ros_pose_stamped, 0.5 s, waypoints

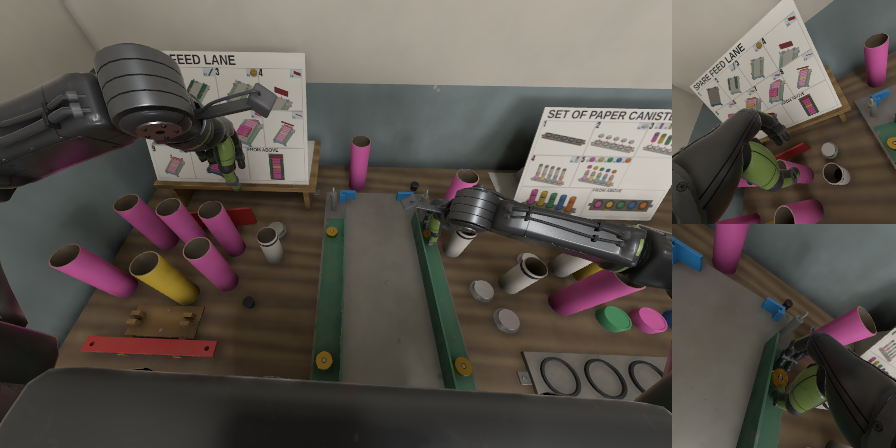R 452 -218 76, -9 0 -100, 98 -19 -9, 35, tips 13 21 124, 24 71 125, 7 72 126, -10 41 60, -22 40 54. L 422 204 291, -1 0 -100, -96 -26 1, 40, tips 15 -19 124, 24 -74 125, 6 -74 125, -10 -40 66, -21 -39 59. Base. Head 3 55. Camera 95 3 609, 57 3 -82, 5 -100 0
right_pose: {position: {x: 0.4518, y: -0.2183, z: 0.0759}, orientation: {x: -0.772, y: -0.634, z: 0.035, w: 0.030}}
right_gripper: {position: 0.0352}
right_thumb: {thumb_x: 0.0128, thumb_y: 0.0214, thumb_z: 0.1243}
right_index: {index_x: 0.0240, index_y: 0.0715, index_z: 0.1253}
right_middle: {middle_x: 0.0069, middle_y: 0.0717, middle_z: 0.1256}
right_ring: {ring_x: -0.0101, ring_y: 0.0407, ring_z: 0.0600}
right_little: {little_x: -0.0219, little_y: 0.0404, little_z: 0.0541}
left_pose: {position: {x: 0.4221, y: 0.2043, z: 0.2905}, orientation: {x: 0.795, y: -0.607, z: -0.002, w: 0.005}}
left_gripper: {position: 0.0405}
left_thumb: {thumb_x: 0.0152, thumb_y: -0.0188, thumb_z: 0.1243}
left_index: {index_x: 0.0237, index_y: -0.0740, index_z: 0.1255}
left_middle: {middle_x: 0.0059, middle_y: -0.0745, middle_z: 0.1249}
left_ring: {ring_x: -0.0096, ring_y: -0.0403, ring_z: 0.0659}
left_little: {little_x: -0.0215, little_y: -0.0390, little_z: 0.0594}
base: {forward: 0.0000, left: 0.0000, turn_left: 0.000}
head: {pan: 0.051, tilt: 0.958}

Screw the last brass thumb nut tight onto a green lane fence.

right_pose: {position: {x: 0.4513, y: -0.2175, z: 0.0759}, orientation: {x: -0.747, y: -0.663, z: 0.037, w: 0.029}}
right_gripper: {position: 0.0339}
right_thumb: {thumb_x: 0.0148, thumb_y: 0.0224, thumb_z: 0.1243}
right_index: {index_x: 0.0243, index_y: 0.0711, index_z: 0.1252}
right_middle: {middle_x: 0.0068, middle_y: 0.0714, middle_z: 0.1256}
right_ring: {ring_x: -0.0100, ring_y: 0.0408, ring_z: 0.0648}
right_little: {little_x: -0.0207, little_y: 0.0387, little_z: 0.0586}
left_pose: {position: {x: 0.4219, y: 0.2045, z: 0.2906}, orientation: {x: 0.795, y: -0.607, z: -0.002, w: 0.005}}
left_gripper: {position: 0.0403}
left_thumb: {thumb_x: 0.0151, thumb_y: -0.0184, thumb_z: 0.1243}
left_middle: {middle_x: 0.0059, middle_y: -0.0744, middle_z: 0.1250}
left_ring: {ring_x: -0.0096, ring_y: -0.0403, ring_z: 0.0660}
left_little: {little_x: -0.0213, little_y: -0.0390, little_z: 0.0594}
base: {forward: -0.0001, left: -0.0001, turn_left: 0.000}
